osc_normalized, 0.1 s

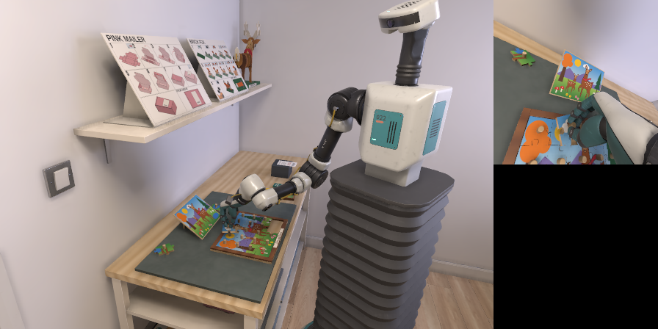R 327 -444 81, 1 0 -100, 14 -99 0, 4, tips 15 37 124, 24 55 125, 7 57 125, -10 41 59, -21 40 53. Base. Camera 971 403 742, -61 -71 -36, -76 65 1

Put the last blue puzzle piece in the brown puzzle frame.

[-0.081, -0.038, -0.015, -0.002, -0.002, -0.159, 1.00, 0.000, 0.000, 0.000, 0.000, 0.000, 0.000, 0.000, 0.000, 0.000, 0.000, 0.000, 0.000, 0.000, 0.000, 0.000, 0.000, 0.000, 0.000]
